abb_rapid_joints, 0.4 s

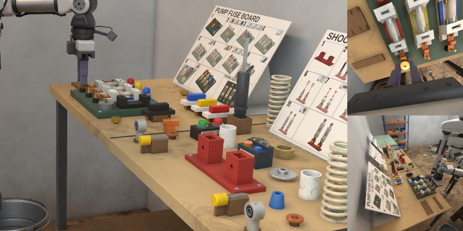R joints -59 90 83 131 85 95 147, 598 -41 826, -1 0 -100, -64 -77 1, 23. Torso joints 527. Base. Camera -728 -1085 1208, 84 46 -28, 50 -87 6
MoveAbsJ [-58.8,90.0,82.9,130.7,84.9,95.3,147.4], vmax, fine, tool0;
g_MoveTo 23.3;
Set_torso [527.4];
Set_base [0.0,0.0,0.0];

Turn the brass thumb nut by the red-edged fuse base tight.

MoveAbsJ [-58.8,90.0,82.9,130.7,84.9,95.3,147.8], vmax, fine, tool0;
g_MoveTo 34.3;
